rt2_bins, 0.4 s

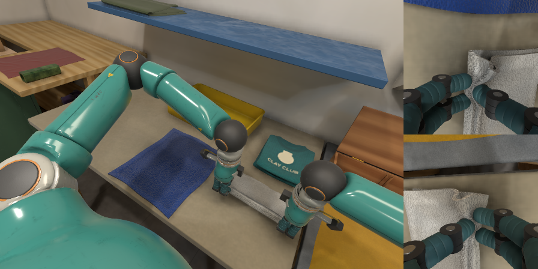R 452 -176 840, 25 -2 -97, -97 2 -25, 0, tips 0 -5 144, 12 10 145, -12 12 145. L 454 14 839, 24 -2 -97, 97 -1 24, 0, tips 0 10 143, 12 -7 144, -12 -7 145. Base. Camera 61 -99 1342, 68 38 -62, 55 -83 10

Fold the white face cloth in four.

0 113 129 118 128 128 128 255 128 128 128 128 128 128 128 128 128 113 129 118 128 128 128 255 128 128 128 128 128 128 128 128 128 128 128 128
